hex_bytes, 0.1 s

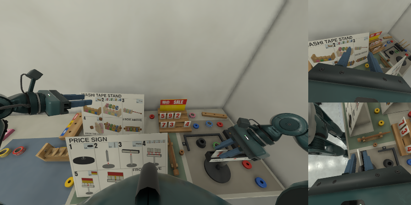R 262 409 181, -60 80 -3, -6 0 100, 22. L -287 267 331, 51 48 71, 81 0 -59, 50. Base. Camera 1445, 0 65 76, 100 0 0

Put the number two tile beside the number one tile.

800800800800800800CCB8008008008008008008C1800800800
